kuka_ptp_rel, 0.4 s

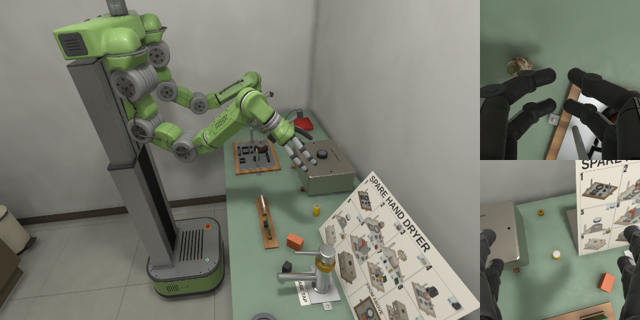R joints 21 -5 57 80 40 -107 118, 622 -372 316, 69 -15 -71, -21 -98 0, 126, tips 18 -74 147, 18 74 147, -18 74 147, -18 -74 147. L joints 9 1 42 69 40 -118 138, 585 275 125, 27 4 -96, 29 -96 4, 11, tips 19 15 144, 18 -12 143, -18 -11 143, -18 12 143. Torso joints 791. Base. Camera 379 -1069 807, 2 82 -58, 99 -8 -8

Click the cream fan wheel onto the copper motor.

R: PTP_REL {A1 0.06, A2 -0.66, A3 1.71, A4 -1.11, A5 0.00, A6 0.11, A7 -0.09}
L: PTP_REL {A1 9.09, A2 1.50, A3 -3.30, A4 1.92, A5 -8.53, A6 8.84, A7 -0.56}
L: GRIP(29.4)
SET_torso({t1 -2.6})
